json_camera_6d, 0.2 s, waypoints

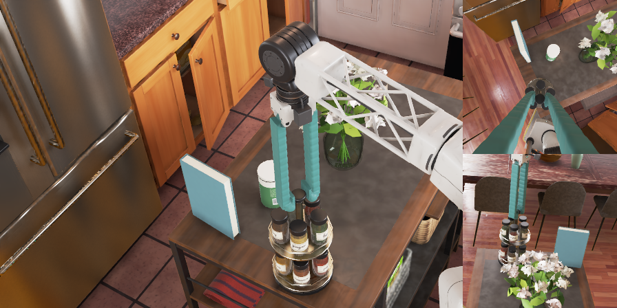R 156 94 1504, 11 70 71, 89 -38 24, 33. Camera 1450, -11 -70 -70
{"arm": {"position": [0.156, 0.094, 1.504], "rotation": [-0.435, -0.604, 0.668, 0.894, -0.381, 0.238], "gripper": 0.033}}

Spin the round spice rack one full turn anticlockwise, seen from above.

{"arm": {"position": [0.156, 0.096, 1.506], "rotation": [-0.478, -0.583, 0.657, 0.870, -0.416, 0.265], "gripper": 0.053}}
